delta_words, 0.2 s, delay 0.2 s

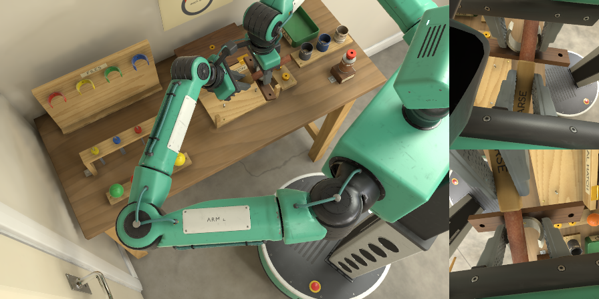R 108 988 651, 8 100 -1, -43 4 90, 47. L 54 986 618, 63 71 31, 40 5 -92, 21. Base. Camera 1261, 0 92 39, 100 0 0

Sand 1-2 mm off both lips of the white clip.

R left 4 away 3 tipaway 0 close 6 L left 34 down 14 near 18 cw 2 close 21
